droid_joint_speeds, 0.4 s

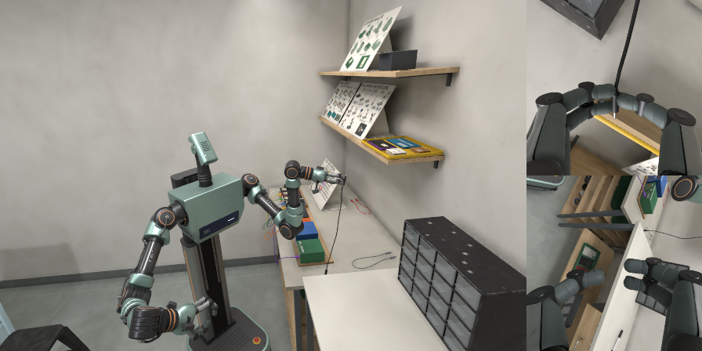R joints 34 43 86 101 -110 -66, 507 -303 1069, -1 81 -58, -1 58 81, 21, tips 0 -20 129, 12 19 130, -12 18 131. L joints 54 5 126 -34 -107 -56, 557 393 1321, 74 61 -28, -65 57 -50, 3, tips 0 12 130, 12 -7 130, -12 -9 131. Torso joints 689. Base. Camera 1148 -598 1800, -70 62 -35, 68 73 -8

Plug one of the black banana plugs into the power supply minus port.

[0.00, 0.00, 0.00, 0.00, 0.00, 0.00, 0.83, 0.000, 0.000, 0.000, 0.000, 0.000, 0.000, 0.000, 0.000, 0.000, 0.04, -0.09, 0.00, -0.12, 0.03, -0.14, 1.00, 0.000, 0.000, 0.000, 0.000, 0.000, 0.000, 0.000, 0.000, 0.000, 0.000, 0.000, 0.000, 0.000]
